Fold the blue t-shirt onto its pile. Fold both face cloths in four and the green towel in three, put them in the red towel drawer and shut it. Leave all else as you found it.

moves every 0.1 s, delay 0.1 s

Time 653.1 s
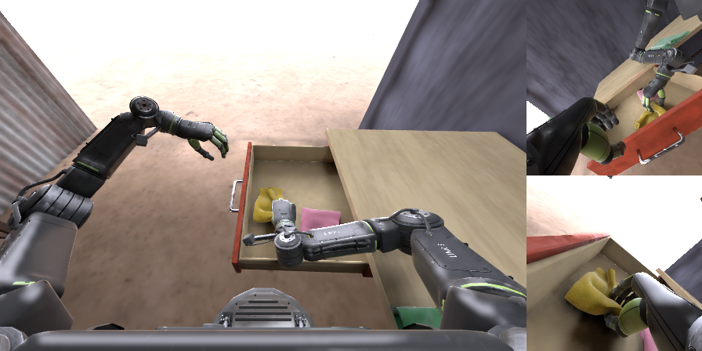C549 R513646330501593537502463593023t515530624i521569625m504567625r488564622l473566609e588598291 L461597356538593500407538502031t515476624i521430625m504430625r488430621l472428610e397578292 E500549

R501498498i500501500
R501495495498500500500t500499500
R501492491497500500500
R500490489496500501500
R500486488494500501500e501493504
R501482489492500500500t500495500i500499500m500502500r500505500l500505500
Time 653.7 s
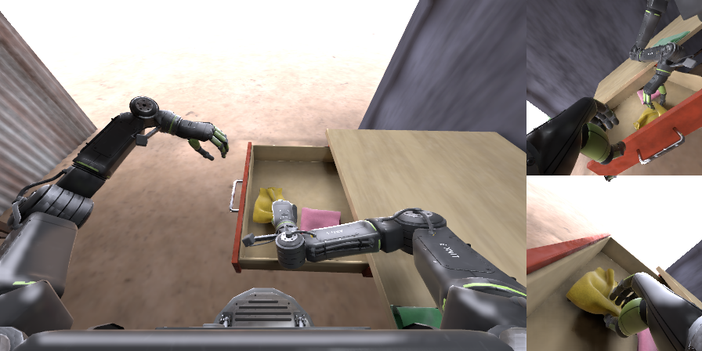C549 R513641324500596529502471596024t515529624i521570625m504567625r488564622l473566609e589596292 L461597356538593500407538502031t515476624i521430625m504430625r488430621l472428610e397578292 E500549

R501478492490500500500
R501477496489501500500
R502476500489501500500
R505476503489500500500
R508476506490499500500e507481507
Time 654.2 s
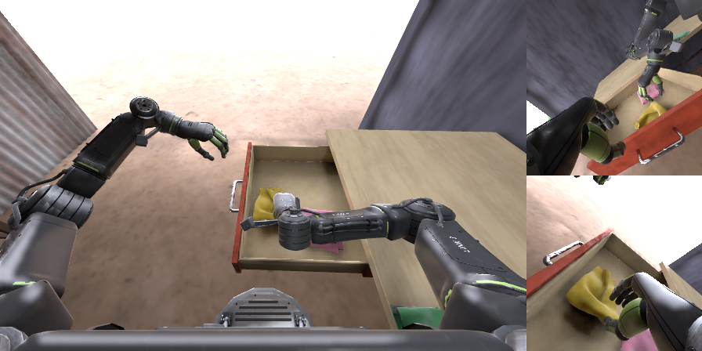C549 R514630323500599511503489599029t515525624i521569625m504569625r488569622l472571609e590590296 L461597356538593500407538502031t515476624i521430625m504430625r488430621l472428610e397578292 E500549

R510477508490500500500e509479507
R511478509490500500500
R513479510491500500500
R512481510492500500500
R511483508493500500500
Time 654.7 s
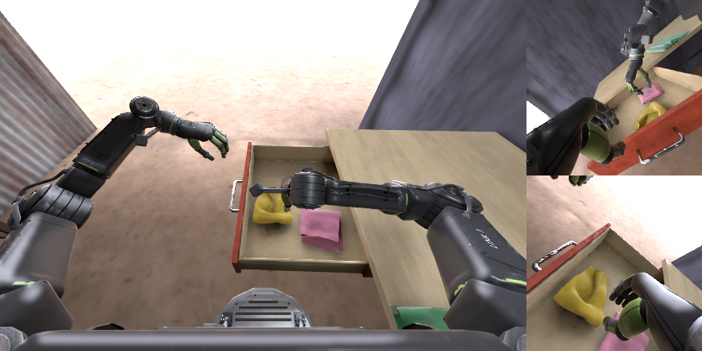C549 R520619328500600494503506600030t515525624i521569625m504569625r488569622l472571609e595580298 L461597356538593500407538502031t515476624i521430625m504430625r488430621l472428610e397578292 E500549

R509486506494500500500
R506489505495500500500
R504494503
R502497501
hold
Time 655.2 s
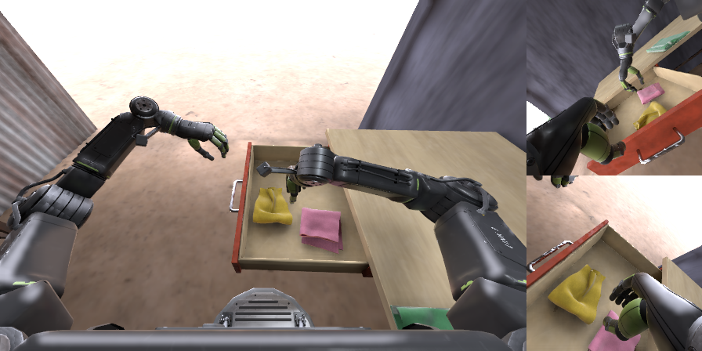C549 R523614330500599486502514599030t515525624i521569625m504569625r488569622l472571609e597577298 L461597356538593500407538502031t515476624i521430625m504430625r488430621l472428610e397578292 E500549

R501499499
hold
R500500500500499500500t500491500i500509500m500509500r500509500l500509500
R499500501500496500500
R499501503501493501500
R499501505501491501500i500502500
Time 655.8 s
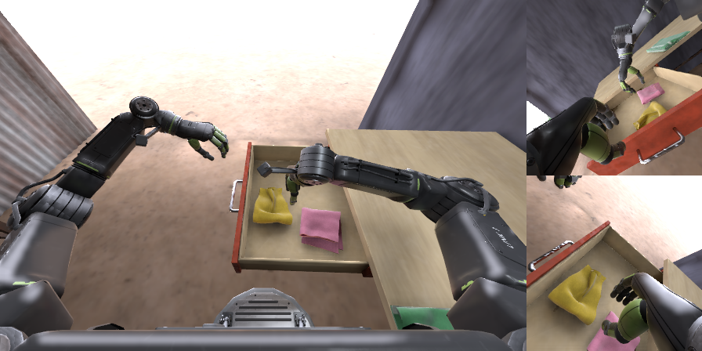C549 R523615331500599487495513599047t515516624i521578625m504578625r488578622l472580609e598577297 L461597356538593500407538502031t515476624i521430625m504430625r488430621l472428610e397578292 E500549

R498502506502488501500l500501500
R497503508502486502500
R497503509502485502500
R496503509502484502500
R496503508502484502500
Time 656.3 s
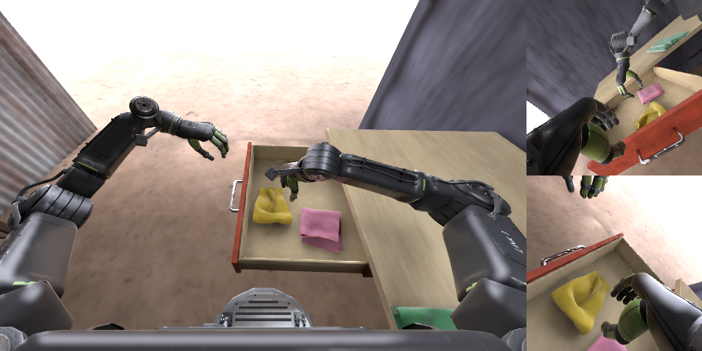C549 R521617336501599490470510595047t515516624i521578625m504578625r488578622l472580609e600577295 L461597356538593500407538502031t515476624i521430625m504430625r488430621l472428610e397578292 E500549

R497503508502484502500
R497503509503484502500
R496504509503484502500e503496499
R496504508502484502500e501497500
R496504508502484501500
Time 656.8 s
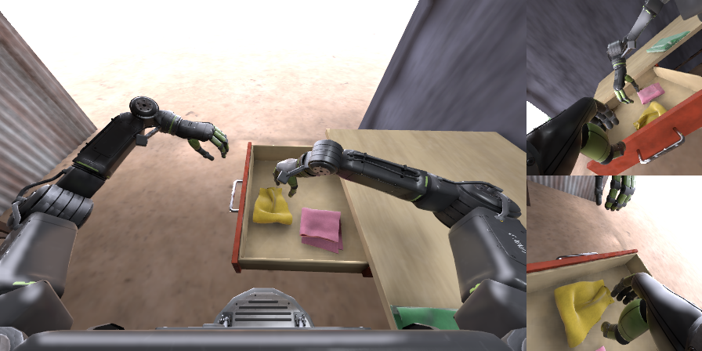C549 R519619341500600494442505582047t515516624i521578625m504578625r488578622l472580609e602576294 L461597356538593500407538502031t515476624i521430625m504430625r488430621l472428610e397578292 E500549

R495506508502484501500
R494507508501484501500
R494507507501484501500
R494507507501484501500
R494508507501484501500
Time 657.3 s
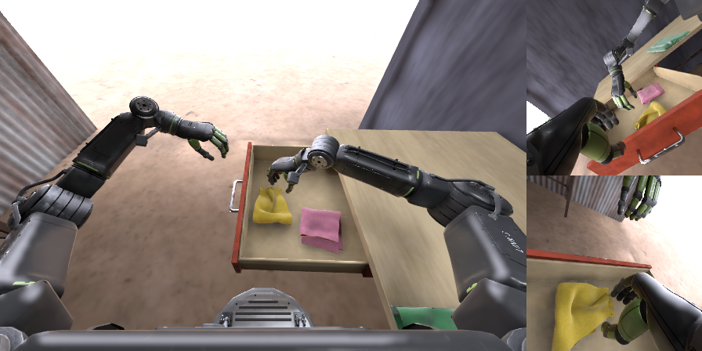C549 R515624346500600496418503558047t515516624i521578625m504578625r488578622l472580609e600577296 L461597356538593500407538502031t515476624i521430625m504430625r488430621l472428610e397578292 E500549

R494508507502484500500
R494508507502484500500
R494508507501484501500
R493508507501483501500
R493508507501483500500
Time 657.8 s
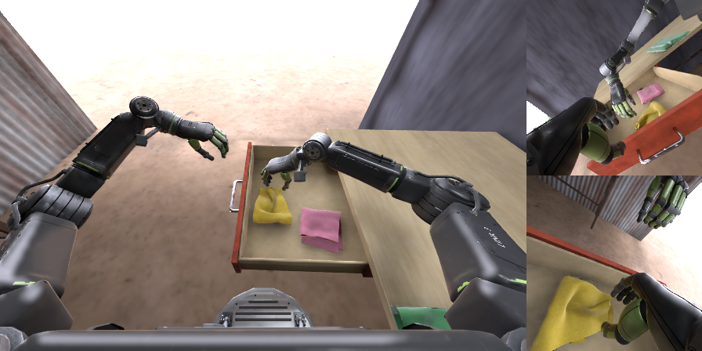C549 R512629350500600498405501533047t515516624i521578625m504578625r488578622l472580609e593580299 L461597356538593500407538502031t515476624i521430625m504430625r488430621l472428610e397578292 E500549

R494510506501484500500
R495512506502485501500
R497515505502487501500
R497519504501491500500
R498521503500495500500
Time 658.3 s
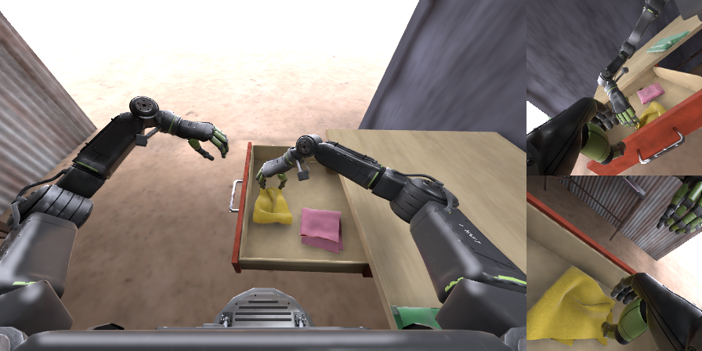C549 R509637354500600500400500508047t515516624i521578625m504578625r488578622l472580609e585584302 L461597356538593500407538502031t515476624i521430625m504430625r488430621l472428610e397578292 E500549

R499520502500496500500e489506502
R499517501500497500500
R499512500501498500500
R500507499
R501502500500499500500
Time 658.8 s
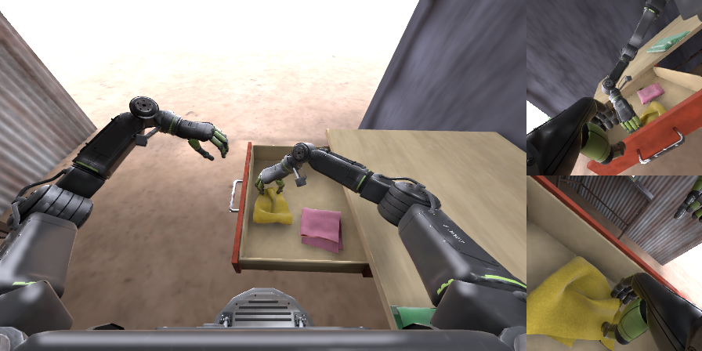C549 R508646354500600500400500503047t515516624i521578625m504578625r488578622l472580609e581587302 L461597356538593500407538502031t515476624i521430625m504430625r488430621l472428610e397578292 E500549

hold
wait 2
R500499499
R500500499
R500502499501501500500
R501503499
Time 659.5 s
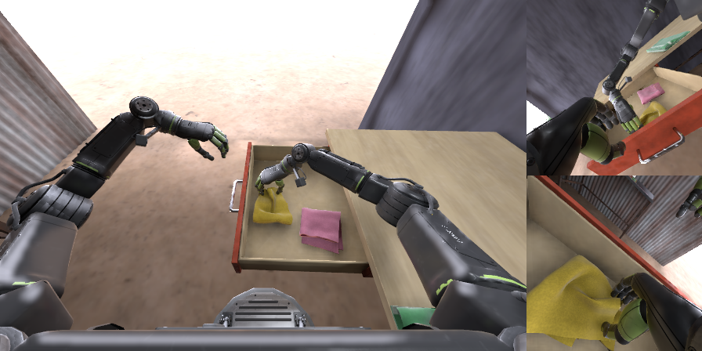C549 R508646355500600500400500502047t515516624i521578625m504578625r488578622l472580609e580587302 L461597356538593500407538502031t515476624i521430625m504430625r488430621l472428610e397578292 E500549

R501502499
R501501499
R500500499
hold
hold
hold
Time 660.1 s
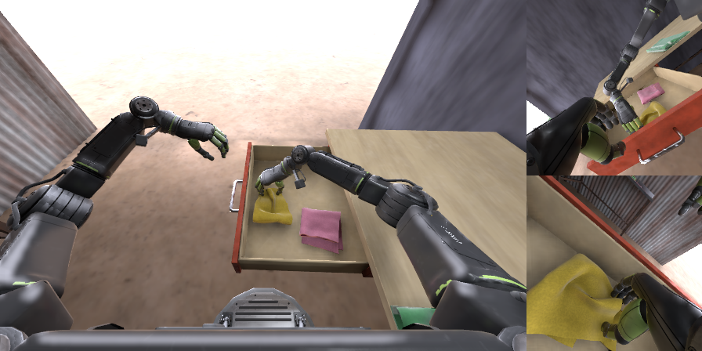C549 R508647355500600500400500503047t515516624i521578625m504578625r488578622l472580609e580588302 L461597356538593500407538502031t515476624i521430625m504430625r488430621l472428610e397578292 E500549

R501500499
hold
R500501499
R500502499
R501502499
R501502500m500500501
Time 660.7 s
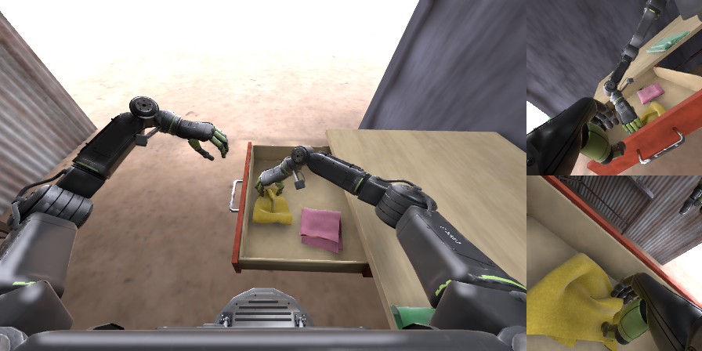C549 R508648355500600500400500503047t515516624i521578625m504578624r488578622l472580609e580588301 L461597356538593500407538502031t515476624i521430625m504430625r488430621l472428610e397578292 E500549

hold
R500501499
Rt500500501
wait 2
Rt500487500i501514500m499515501r500512500l501508500
R501502499t500473498i501526499m499527500r500520499l500520495
Rt501471497i500527498m499530499r500517500
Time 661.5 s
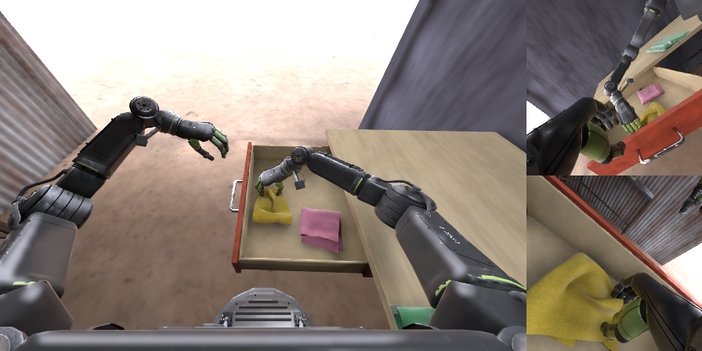C549 R508648355500600501400500503061t515510625i521585626m504585626r488585622l473586609e580588302 L461597356538593500407538502031t515476624i521430625m504430625r488430621l472428610e397578292 E500549

Rt501477496i500521496m500523497r500511500
Rt500491498i500511497l500502499
Rt500506502i500500501m500505499r500499500l500501500
Rt500520505i500486504m500493502r500498500l500498501
R500500499t500532505i499479505m500487502
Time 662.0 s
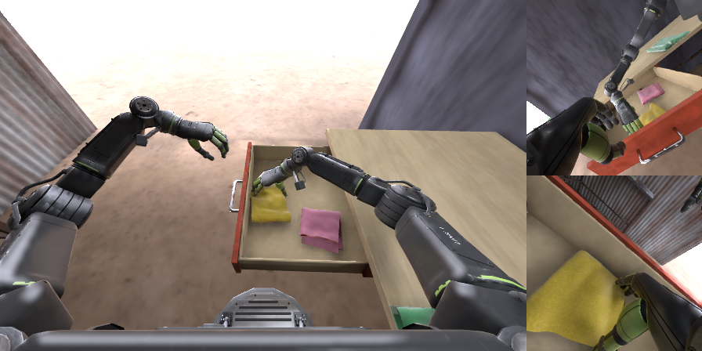C549 R508649355500600500400500503096t516488623i521609623m504612623r488599622l472600605e580588301 L461597356538593500407538502031t515476624i521430625m504430625r488430621l472428610e397578292 E500549

R500501499t501537502i499477504m500484502
R501502499500500499500t500523500i500485502m500490501r500499500
Rt500505499i500492500r500497500l500498501
R503503499t500510495i500479497m500480499r500488500l500490504
Rt500504496i500483497m500482499r500478500l500479503
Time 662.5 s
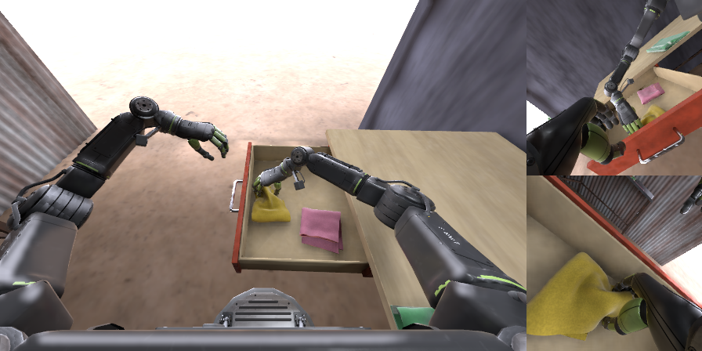C549 R507649355499600501400499503049t516524626i521585627m504592625r488593622l472595607e579589302 L461597356538593500407538502031t515476624i521430625m504430625r488430621l472428610e397578292 E500549

R503502499t500500498i500489498m500487499
Rt500496500i500496499m500495500r500486499l500487500
Rt499496501i500498501
Rt499497501i500499501
hold
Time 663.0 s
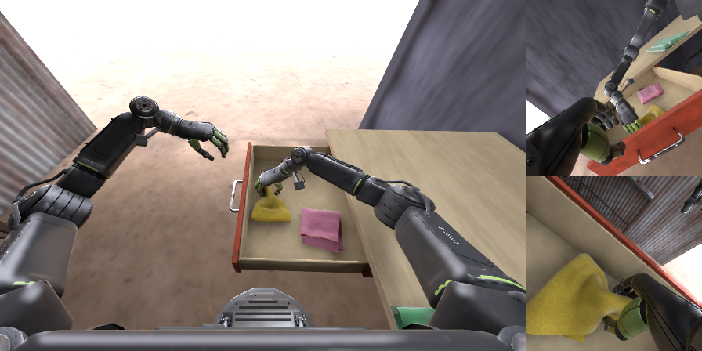C549 R508649355500600501400500503036t515525624i521573625m504578624r488572621l472574609e579588301 L461597356538593500407538502031t515476624i521430625m504430625r488430621l472428610e397578292 E500549

Ri500499500m500499501r500498500l500498500
Rm500498501
R502502499t500499500
hold
Rl500499500
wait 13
Rt501507499i500495500m500497500
Rt502518496i500489498m500494499
Rt503529491i500483496m501490498r500499500
Rt503528489i500483495m501490498r500497500l500498500
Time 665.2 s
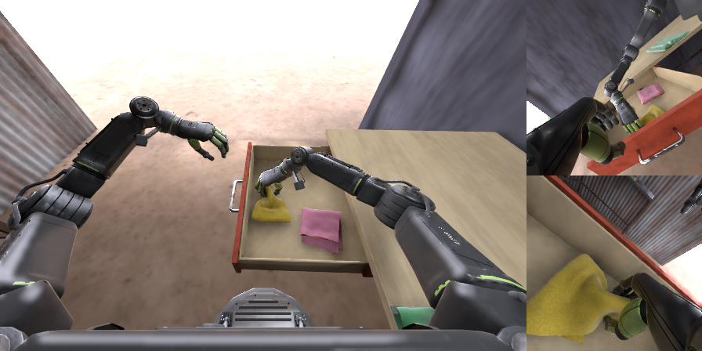C549 R508649355500600501400500503021t516534622i521567625m504573624r488569621l472571609e579588301 L461597356538593500407538502031t515476624i521430625m504430625r488430621l472428610e397578292 E500549

Ri500486496m500492499r500495500l500496500
R502502499t501516493i499485496m500493499l501495500
Rt501517493m500494499r500496500l501496500
Rt501518492i499484495m500494499l500496500
Rt502519491i500483494m500493498r500497500l500497500
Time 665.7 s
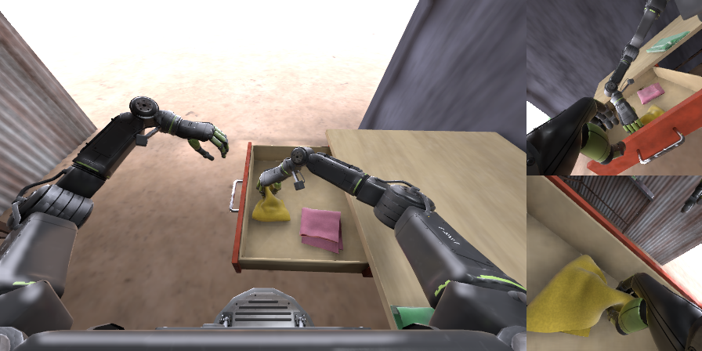C549 R508649355500600501400500503007t517542620i520563625m504566624r488564621l473566609e579588302 L461597356538593500407538502031t515476624i521430625m504430625r488430621l472428610e397578292 E500549

Rt502519491i500482494r500497500l500497500
hold
Rt501520491m500493498
Ri499482494r500498500l500499500
hold
Rt501521490i499481494m501493498l500499500
Rr500498500l500499500
Ri499481493m500492498l500499500
Rt501522489i498480493l500499500
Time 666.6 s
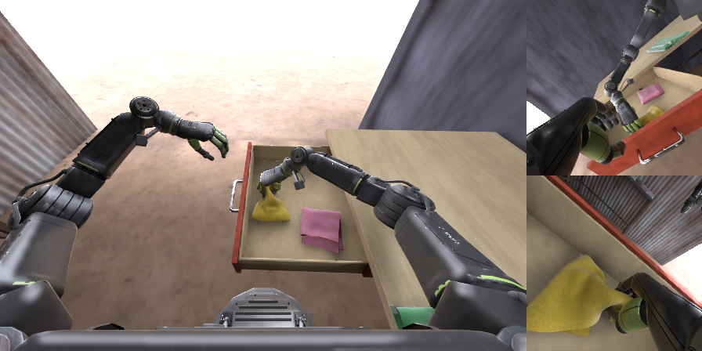C549 R508649355500600501400500503006t518542621i521563626m504563625r488559622l472560609e579588302 L461597356538593500407538502031t515476624i521430625m504430625r488430621l472428610e397578292 E500549

R502502498r500498500l500499500
Rt501523489l500499500
Rm501492497l500499500
Ri500480492l500499500
Rt502524488i500479492r500498500
R501498499500500500500
R502495497
R502490495
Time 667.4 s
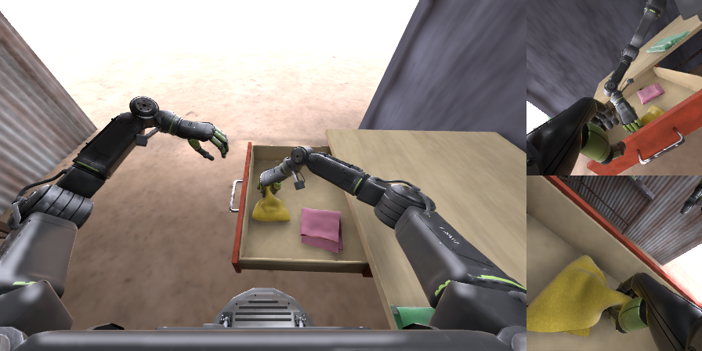C549 R508648354500600500400500503005t517542621i519563626m504562624r488557622l472559609e580588301 L461597356538593500407538502031t515476624i521430625m504430625r488430621l472428610e397578292 E500549

R502483494500500499500l500499500
R503476492
R503472489
R503470488502500500500
R503470486503500500500
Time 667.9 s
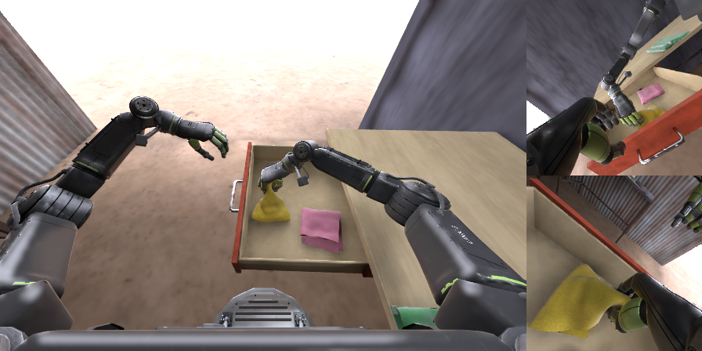C549 R509636350501600502400501503005t517542621i519563626m504562625r488557622l472558609e587583301 L461597356538593500407538502031t515476624i521430625m504430625r488430621l472428610e397578292 E500549

R503470485504501500500
R504471484505502500500e519486495
R504471484505502501500e518486495
R504471485505501500500m500492497e515487496
R504470487505502500500e512487497
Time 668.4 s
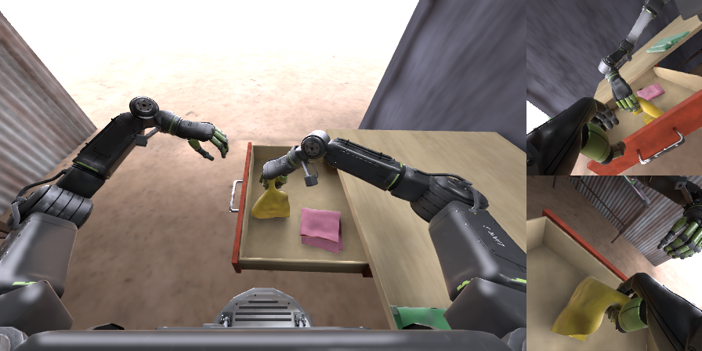C549 R511620342501599511400500505005t517542621i519563626m504562625r488557622l472558609e597576298 L461597356538593500407538502031t515476624i521430625m504430625r488430621l472428610e397578292 E500549

R504469489503503501500
R504469492502504501500
R504469495502505501500
R504468496502506501500t503524488
R505468496501506501500
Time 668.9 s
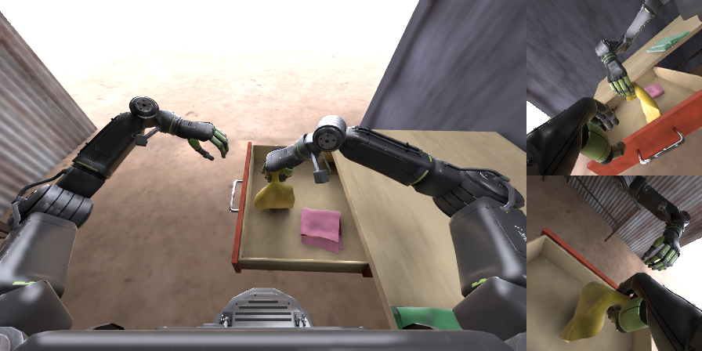C549 R512605339500599516401498512005t516542621i519563626m503562625r488557622l472558609e602569297 L461597356538593500407538502031t515476624i521430625m504430625r488430621l472428610e397578292 E500549

R505467497501506501500
R505468497502506501500
R505468497502506501500
R505468497502506501500
R505469498501507501500e503482500
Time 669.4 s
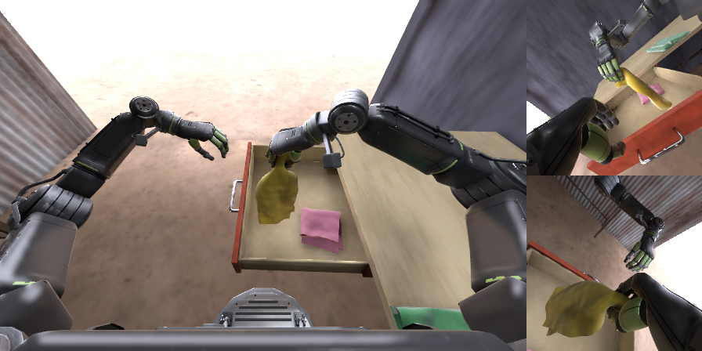C549 R515587338500598519403496524005t516542622i519563626m503562625r488557622l472558609e604561296 L461597356538593500407538502031t515476624i521430625m504430625r488430621l472428610e397578292 E500549

R505470499500510501500
R506470501500512502500
R506470502500514503500
R506471503500516503500
R506472503500516503500
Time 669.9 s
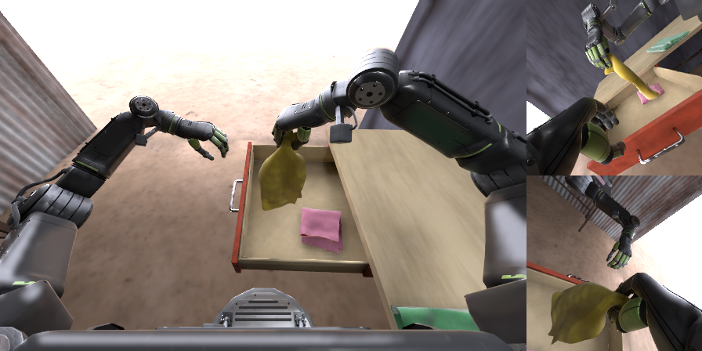C549 R518569339501598519412492547005t515542622i519562626m503562625r488557622l472558609e605552296 L461597356538593500407538502031t515476624i521430625m504430625r488430621l472428610e397578292 E500549

R506471503499516503500
R506471503499516503500
R506471503500516503500i501479492 L500499499
R506471503500515503500
R506473502500514502500t504525488
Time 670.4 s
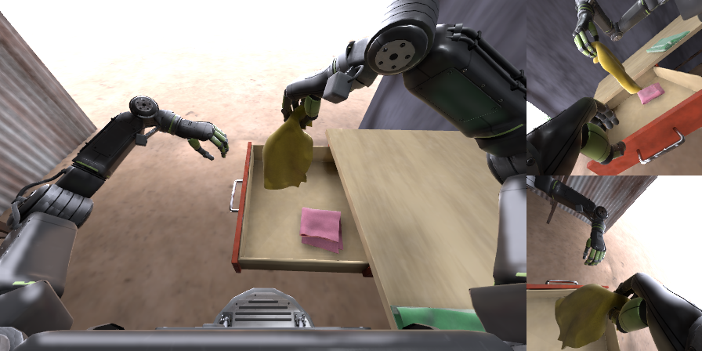C549 R521556341501598518429488569005t515542622i522562626m503562625r488557622l472558609e603543297 L461597356538593500407538502031t515476624i521430625m504430625r488430621l472428610e397578292 E500549

R505477502500513502500r500498499
R504481502500510502500m501491496
R503486501500507501500i497479492l500499500
R502491500500504501500
hold
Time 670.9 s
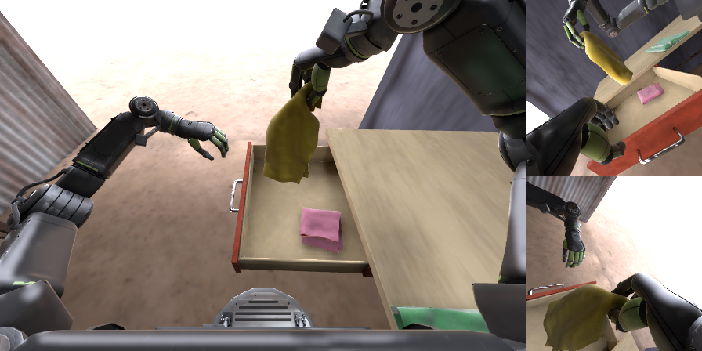C549 R523546342501599517444486581005t515542622i522562626m504563625r487557622l472557609e601538297 L461597356538593500407538502031t515476624i521430625m504430625r488430621l472428610e397578292 E500549

R501498499500501500500t504526487
hold
hold
Rr500498500
hold
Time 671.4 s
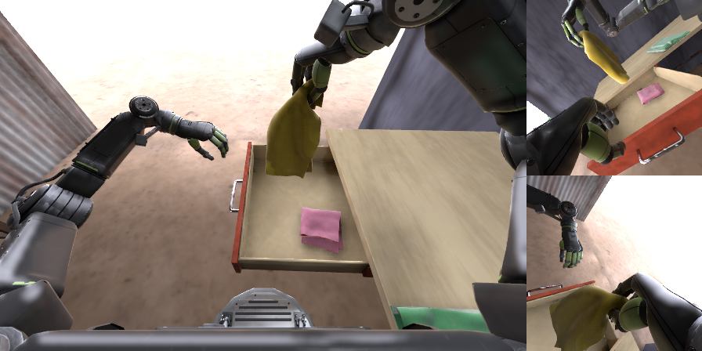C549 R524545342501599517445486582005t515542622i521561626m504563625r487557622l472557609e601537297 L461597356538593500407538502031t515476624i521430625m504430625r488430621l472428610e397578292 E500549

hold
hold
hold
hold
hold
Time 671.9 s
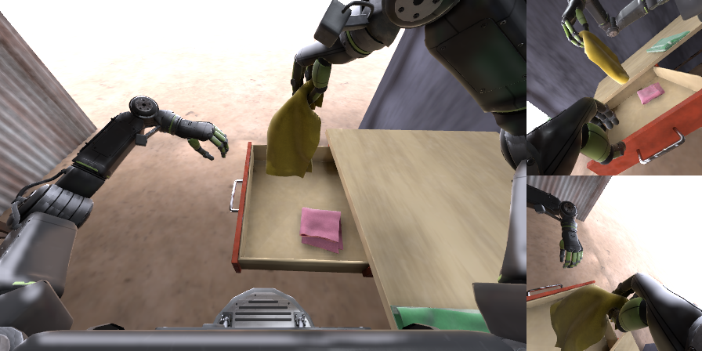C549 R524545342501599517445486582005t515542622i521561626m504563625r487557623l472557609e601537297 L461597356538593500407538502031t515476624i521430625m504430625r488430621l472428610e397578292 E500549

hold
hold
hold
hold
hold
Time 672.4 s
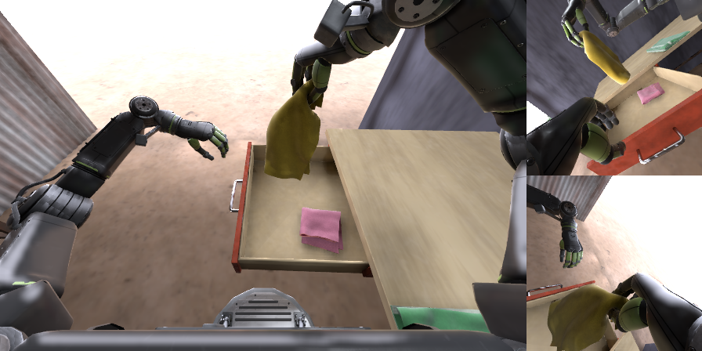C549 R524545342501599517445486582005t515542622i521561626m504563625r487557623l472557609e601537297 L461597356538593500407538502031t515476624i521430625m504430625r488430621l472428610e397578292 E500549

hold
hold
hold
hold
hold
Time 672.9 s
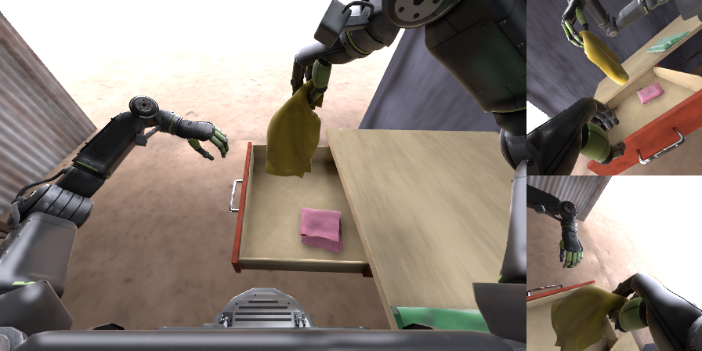C549 R524545342501599517445486582005t515542622i521561626m504563625r487557623l472557609e601537297 L461597356538593500407538502031t515476624i521430625m504430625r488430621l472428610e397578292 E500549

R500495499e501494499 L500495499e501496500
R500488499e501487499 L500488499e501489500
R501480498e501481499 L501481499e501481501
R501476498e500478500 L501475499e501478501
R500472499e498476501 L500471499e501476502
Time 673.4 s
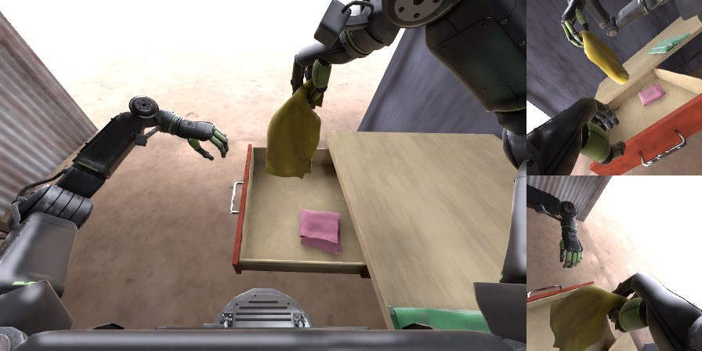C549 R524545342501599517445486582005t515542622i521561626m504563625r487557623l472557609e601537297 L461596356538593500407538502031t515476624i521430625m504430625r488430621l472428610e397578292 E500549

R500474499e498478501 L500474499e501477501
R500477499e500479500 L500477499e501478501
R501479499e500480500 L500479499e501479500
R501483499e502481500 L501483499e501480500
R501491499e502488499 L501490499e501487500
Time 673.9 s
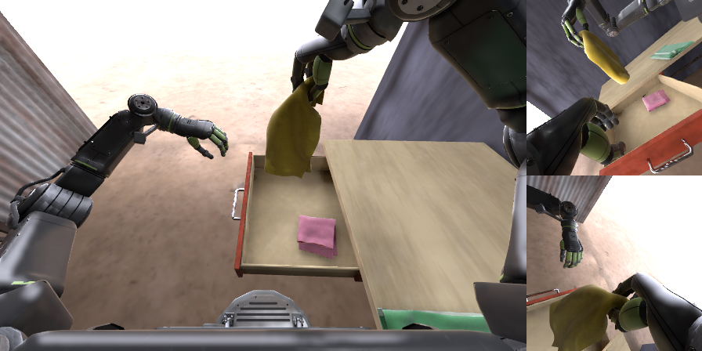C549 R524544342501599517445486582005t515542622i521561626m504563625r487557623l472557609e601535297 L461596356538593500407538502031t515476624i521430625m504430625r488430621l472428610e397576292 E500549

hold
L500500498
hold
hold
hold
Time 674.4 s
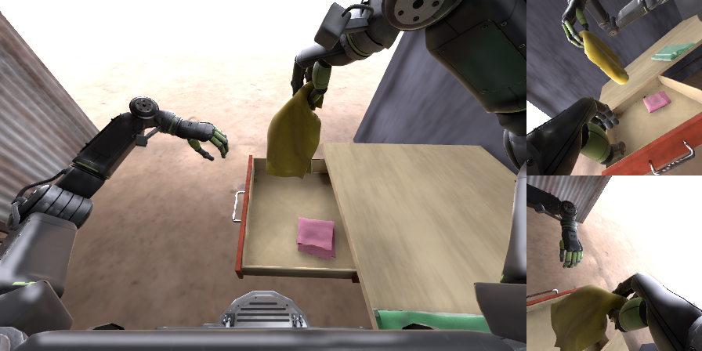C549 R524546342501599517445486582005t515542622i521561626m504563625r487557623l472557609e602537297 L461597356538593500407538502031t515476624i521430625m504430625r488430621l472428610e397578292 E500549

hold
B500500497
B499499491
B498498484
R501498498 B497498478
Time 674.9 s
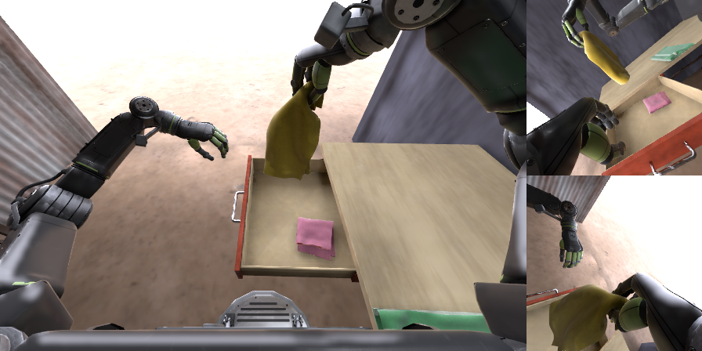C549 R524546342501599517445486582005t515542622i521561626m504563625r487557623l472557609e603537296 L461597356538593500407538502031t515476624i521430625m504430625r488430621l472428610e398578292 E500549

B496497472
B496497465
B495496459
B494496453
Rm500490496 B493495448
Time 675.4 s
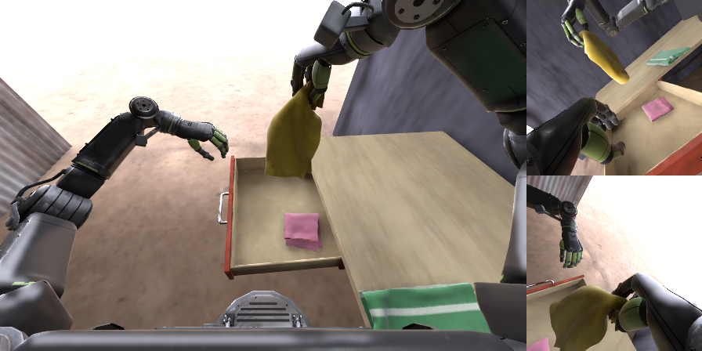C549 R524545342501599517445486582005t515542622i521561626m504563625r487557623l472557609e603537294 L461597356538593500407538502031t515476624i521430625m504430625r488430621l472428610e399578293 E500549

B493495442
B493494437
B492494434
Ri499478491 B491493430
B490493426
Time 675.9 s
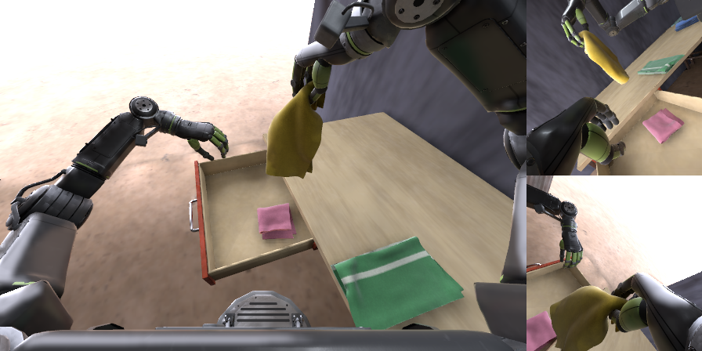C549 R524545342501599517445486582005t514542622i523561626m504563625r487557623l472557609e602537296 L461597356538593499407538502031t515476624i521430625m504430625r488430621l472428610e397578292 E500549

B490493423
Ri495480492r500497499l500499500 B490493421
Rt505527486 B490493419
B490493417
B490493417
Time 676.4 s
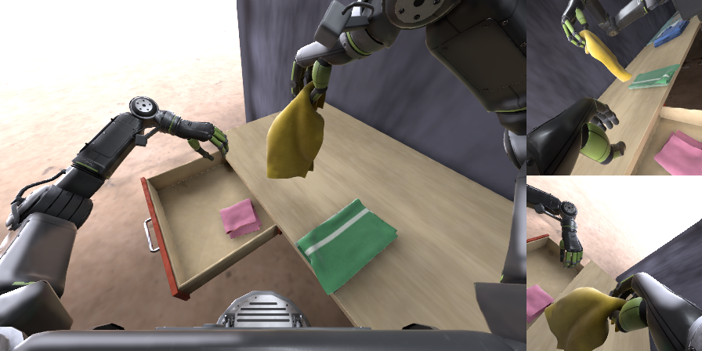C549 R524545342501599517445486582004t513541622i524559626m504563625r487556622l472556609e604537293 L461597356538593499407538502031t515476624i521430625m504430625r488430621l472428610e400578295 E500549

Rm501489496 B489493417
Rt506528486 B489492417
B489492417
B490493418
B490493421
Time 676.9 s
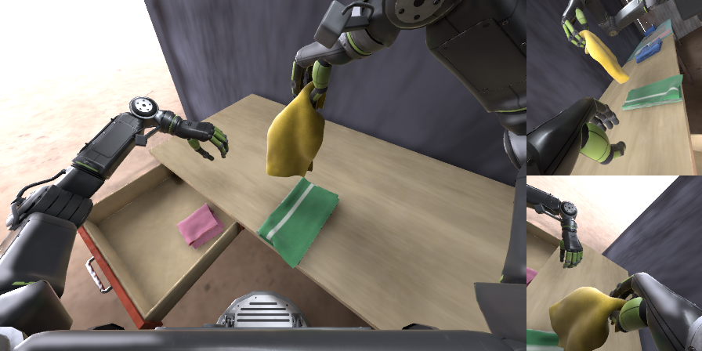C549 R523545342501599517445486582004t512541622i523559626m505562626r487556622l472556609e601537297 L461597356537593500407537502031t515476624i521430625m504430625r488430621l472428610e397578292 E500549

B490493423
B491493426
B491494430
B492494433
B492494437
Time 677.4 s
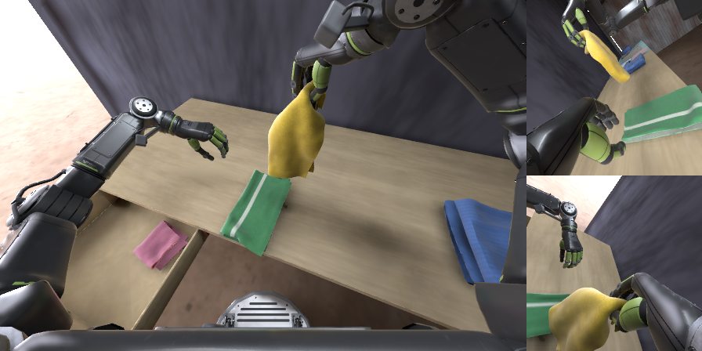C549 R524545342501599517445486582004t512541622i523558626m505563626r487556622l472556609e601537297 L461597356537593500407537502031t515476624i521430625m504430625r488430621l472428610e397578292 E500549

B493495442
B493495447
B494496453
B495496459
B496497465
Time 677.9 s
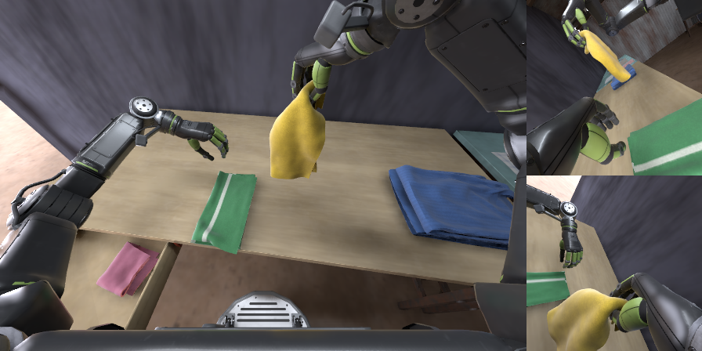C549 R523545342501599517445486582004t512541622i523558626m505563626r487556622l472556609e603537295 L461597356537593500407537502031t515476624i521430625m504430625r488430621l472428610e398578293 E500549

Rr501497499 B496497471
B497498477
B498498484
B499499491
hold
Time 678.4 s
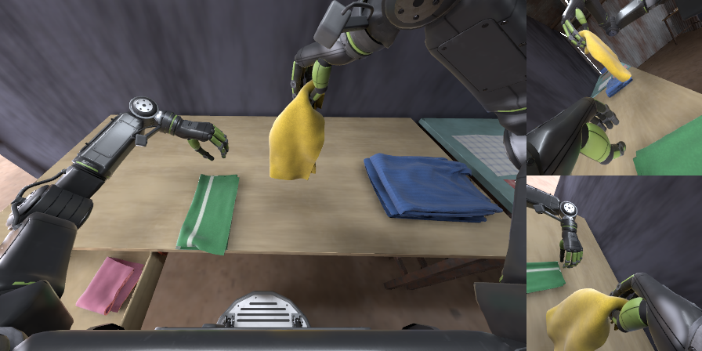C549 R523545342501599517445486582004t511541622i523558626m505563626r487556622l472556609e601537297 L461597356537593500407537502031t515476624i521430625m504430625r488430621l472428610e397578292 E500549

hold
hold
hold
hold
hold
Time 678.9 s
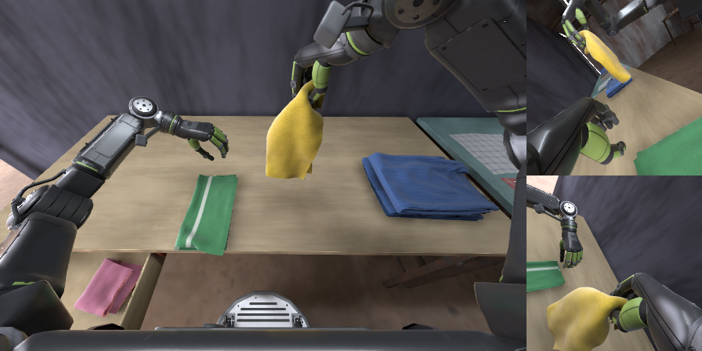C549 R524545342501599517445486582004t511541622i523558626m505563626r487556622l472556609e602537297 L461597356538593500407538502031t515476624i521430625m504430625r488430621l472428610e397578292 E500549

hold
hold
hold
hold
hold
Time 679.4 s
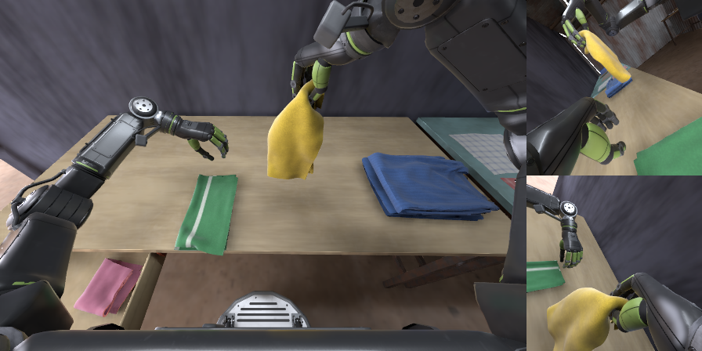C549 R524545342501599517445486582004t511541622i523558626m505563626r487556622l472556609e602537297 L461597356538593500407538502031t515476624i521430625m504430625r488430621l472428610e397578292 E500549

hold
R505500499500501500500 L499498498
R509502500499503500500 L496498497500500501500
R514503501498505499500 L494498496500500502500
R519504501497506499500 L492497495500500503500
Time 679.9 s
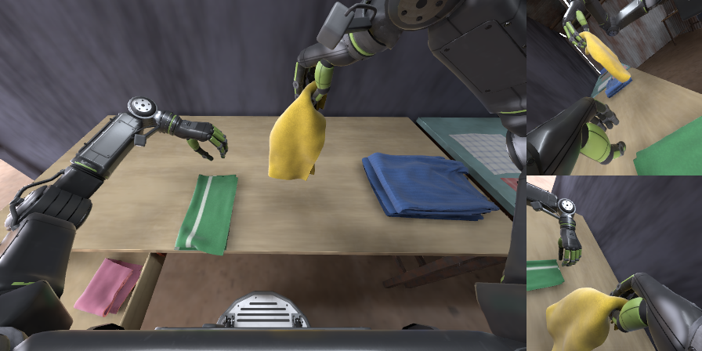C549 R526546342501599516447487584004t511541622i523558626m505563626r487556622l472556609e603537296 L460597355537593499407537502031t515476624i521430625m504430625r488430621l472428610e396577291 E500549

R523506501496508499500 L490496494500499503500
R526507502496509499500 L489496494500499503500
R528507503496509498500 L488496494500499503500
R528508503496509498500 L488496494500500503500
R528508502496509498500 L488496493500500503500
